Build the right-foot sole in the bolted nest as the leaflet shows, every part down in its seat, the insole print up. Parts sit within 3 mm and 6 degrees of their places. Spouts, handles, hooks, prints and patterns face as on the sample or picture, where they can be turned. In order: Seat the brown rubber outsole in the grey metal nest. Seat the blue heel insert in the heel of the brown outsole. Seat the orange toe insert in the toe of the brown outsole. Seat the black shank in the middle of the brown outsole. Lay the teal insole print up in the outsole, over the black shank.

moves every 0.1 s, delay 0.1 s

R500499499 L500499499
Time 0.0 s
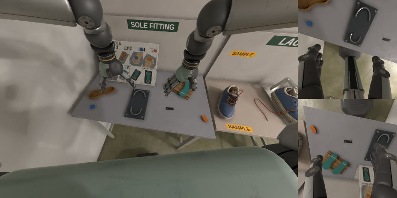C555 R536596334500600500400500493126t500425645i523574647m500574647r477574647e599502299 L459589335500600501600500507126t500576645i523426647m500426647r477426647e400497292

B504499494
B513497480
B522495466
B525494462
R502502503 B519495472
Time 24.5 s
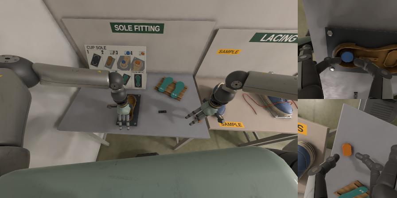C555 R581646319500600500406500467040t500470645i523603629m500528647r477603629e633544276 L459651325499600498507502600030t500525629i523407637m500478630r477410639e396547309

L499491498i500493494r500490492
Li500495496
Li500496497r500496496
L500500499r500498498
hold
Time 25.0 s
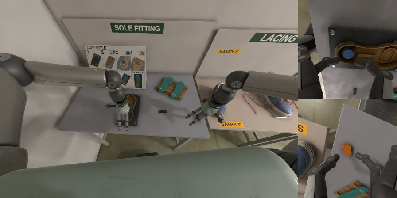C555 R582646319500600500406500467040t500470645i523603629m500528647r477603629e633544276 L459648325500600500506500600035t500527629i523399631m500475630r477399630e394546309

hold
R499499499 Lt500490505m500506503r500499499
Lt500491507
Lt500490506m500506503
Lt500487503m500506502
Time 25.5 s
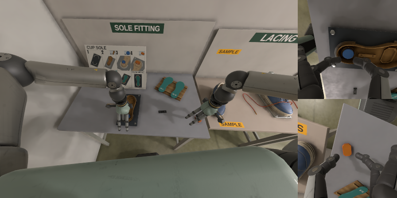C555 R581646319500600500406500467040t500470645i523603629m500528647r477603629e633544276 L459648325500600500506500600023t500520635i523398629m500480633r477398629e394546309

Lt500485500m500507502
Lt500485499m500507502
Lt500490500m500507502
Lm500507502
Lt500498502m500507502
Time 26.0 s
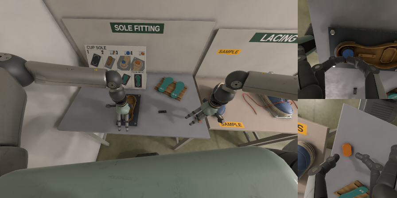C555 R581646319500600500406500467040t500470645i523603629m500528647r477603629e633544276 L459648325500600500506500600000t500505636i523398629m500488637r477398629e394546309

Lm500507502
Lt500500502m500507501
Lm500507501
R499500499 Lt500500501m500505501
R499507499 L499501499t500500502m500503502
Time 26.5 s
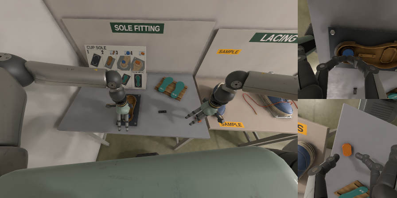C555 R581646319500600500406500467040t500470645i523603629m500528647r477603629e633544276 L459648325500600500506500600000t500507640i523398629m500492642r477398629e394546309

R499514500 L499503499t500502503m500501502
R499518500501499500500e497509507 L499504499t500503504m500500503
R499518499e498512506 L500504499t500503503m500499503
R499515499e499509504 L502503499m500498503
R499510499500500500500e498506504 L502501498t500502501
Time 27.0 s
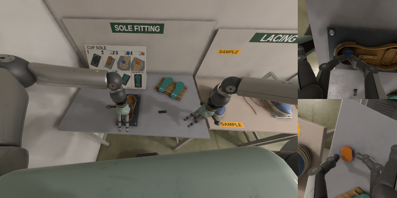C555 R581655320500600501406500466040t500470645i523603629m500528647r477603629e632548279 L460651325500600500506500600001t500510644i523398629m500491646r477398629e395547309

R499505499e499504503 L499501497t500503502
L496502496t500504503m500498501
L495502498t500504503m500497501
R500499499 L494503501t500504503
L496504503t500504502m500499500
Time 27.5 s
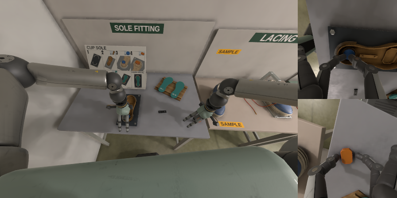C555 R581657320500600500406500466040t500470645i523603629m500528647r477603629e631549279 L459650325501600501506499600003t500510645i523398629m500489647r477398629e394547309

L499504503m500501499
L500505500t500507501m500502499
L500505497t500508501m500503499
L499504496t500510501m500503499
Lt500511502m500502500
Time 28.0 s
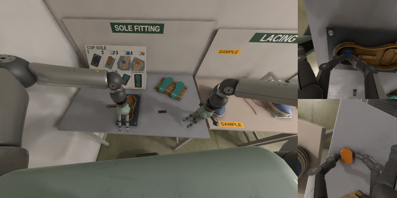C555 R581657320500600500406500466040t500470645i523603629m500528647r477603629e631549279 L460651326500600501506499600002t500511644i523398629m500492646r477398629e395547309

Lm500500501
Lt500508504m500498502
Rt500502500m500498500 L499501499t500519503m500480502
Rt500505500m500494500 L498491500t500527495m500468494
R498500500t500509500m500491500 L493480501t500522489m500474489
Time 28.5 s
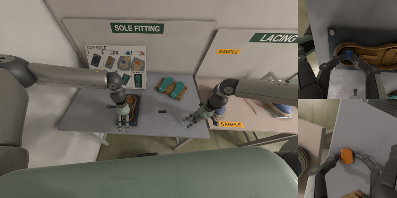C555 R581657320500600500406500466038t500471645i523603629m500527647r477603629e631549279 L459649325500600500506500600026t500524645i523398629m500480646r477398629e394547309

Rt500511500m500489500 L476475506500499500500t500509484m500488484
Rt500503499i500499501m500496499r500499501 L458478510500497500500t500500487m500500489e470482479
Rt500503499i500495504m500495498r500495504 L446486513500496500500t500496492m500505494
Ri500494505r500494505 L443494514500496500500m500503498
Rt500505499i500494505m500493498r500494505 L443498515500495500500t500498499m500503499
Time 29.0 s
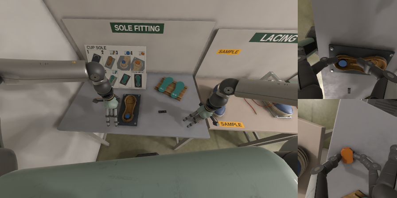C555 R581657320500600500406500466027t500476645i523599632m500521646r477599632e632549279 L437640332500600501501499600040t500529628i523398629m500472631r477398629e378540297

Ri500495504m500494499r500495504 L448500514500495500500t500503505m500503499r500500501
Ri500494504r500494504 L458500511t500505506i500504503m500505499r500503503
R500498499 L470500507500498501500t500498500i500500499m500501500r500500501
R500491499 L485499503500499501500t500497498i500499499
R499482500 Lr500499499
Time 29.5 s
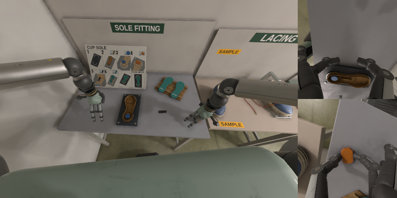C555 R581655320500600500406500466026t500477645i523592637m500521647r477592637e632549279 L418640337500600500496500600038t500530630i523399630m500475630r477398630e370540288

R492470502500496500500 L500499499
R481463505500492500500 Lr500498498
R464469510500490500500
R451479514500488500500e472484545
R443489516500486500500e461487553
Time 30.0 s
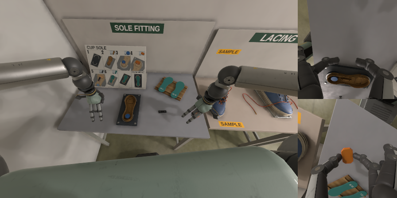C555 R567640325500600501412500452026t500477645i523591637m500521647r477591637e626543289 L417640337500600500496500600037t500529629i523397629m500474630r477399631e370540289

R443496516500485500500e456491551
R444500515500484500500e452495547
R444500515500484500500e449497543
R444501514500483500500e450499537
R443501515500483501500e447500532
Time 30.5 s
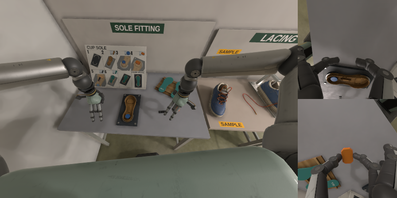C555 R536640334500600500431500428026t500477645i523591637m500521647r477591637e600540314 L418640337500600500496500600037t500529629i523397629m500474630r477399631e370540288

R444501516500483501500e446500527
R443501516501482501500
R444502515501482500500
R445501516501483500500
R444501516500483501500
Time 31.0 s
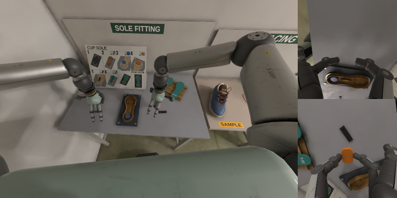C555 R504642343500600500458500409026t500477645i523591637m500521647r477591637e570541326 L418641337500600500496500600037t500529629i523397629m500474630r477399631e370541288

R445502515500484501500e442501505
R444502516501485501500
R445502516501486500500
R447504515501488500500
R451504514501490501500
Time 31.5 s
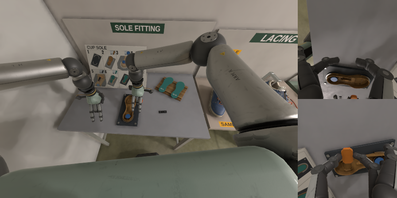C555 R474643352500600500485500401026t500477645i523591637m500521647r477591637e537542326 L418640337500600500496500600037t500529629i523397629m500474630r477399631e371540288

R463503511501492501500
R476503507501495501500
R489501503
hold
hold
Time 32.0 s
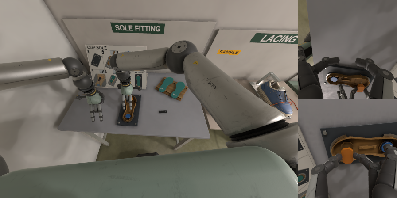C555 R462645356500600500493500400026t500477645i523591637m500521647r477591637e523545322 L418640337500600500496500600037t500529629i523397629m500474630r477399631e371540288

hold
hold
hold
R502499499 L501499499
R503499499 L502499499
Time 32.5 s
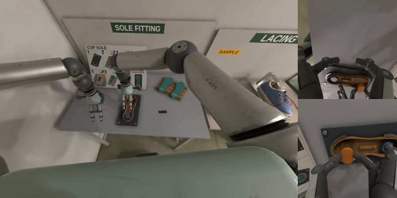C555 R462645356499600500493500400026t500477645i523591637m500521647r477591637e523545322 L418640337500600500496500600037t500529629i523397629m500474630r477399631e371540288

hold
hold
hold
R502507498499500499500 Lt500498500m500501500r500498498
R502514497 L501500499t500495500m500505500
